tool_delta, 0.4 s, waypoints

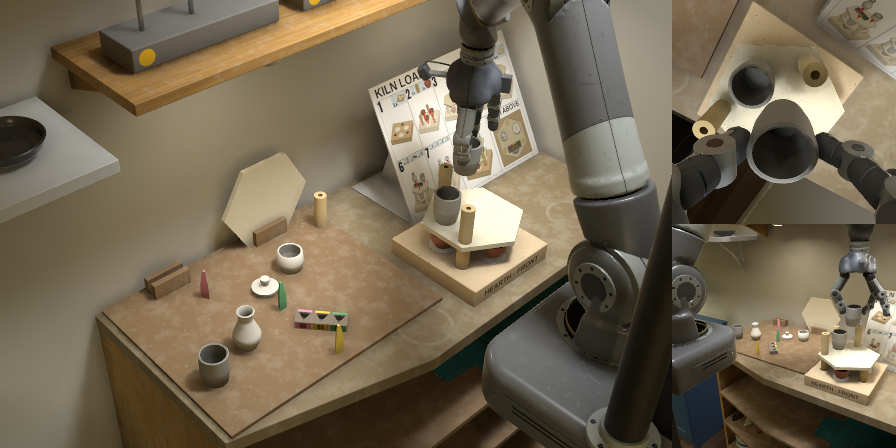R 251 908 1445, 0 100 0, 32 0 95, 44, tips 0 -36 175, 30 105 172, 0 31 177, -30 95 176. Base. Camera 1163, 0 60 80, 100 -1 0

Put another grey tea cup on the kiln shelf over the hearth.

R476546555500500503486t500508498i500500500m500490497r500501500 B501500500
